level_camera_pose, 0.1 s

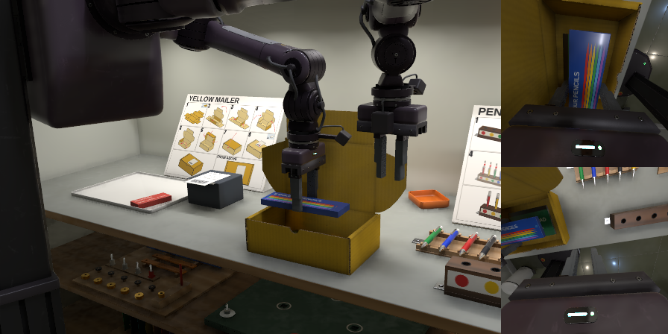R 240 252 906, 0 100 0, 76 0 -64, 24. L 101 354 1066, 0 100 0, -56 0 -83, 57. Base. Camera 1264, -1 25 97, 100 5 0
R560563477500600500576500436024 L525588517500600500444500417057 B500500500

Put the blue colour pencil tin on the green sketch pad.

R560563476 L530590515500600500444500417048
